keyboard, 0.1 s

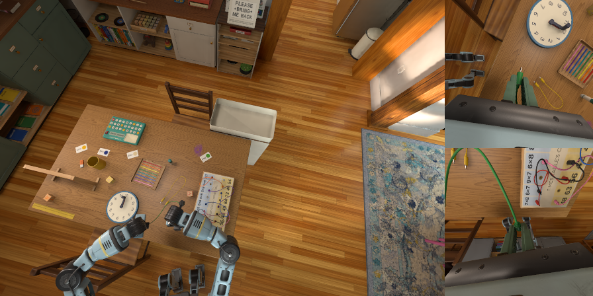R -194 1144 -49, 1 97 -26, 100 0 3, 11. L -417 1157 -47, -24 97 0, -1 -1 100, 12. Base. Camera 1417, 3 94 34, 100 -4 0

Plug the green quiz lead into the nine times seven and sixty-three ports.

R> d17 r13 s3 i4 q4 j1 x11 L> d22 r15 w2 l4 x12
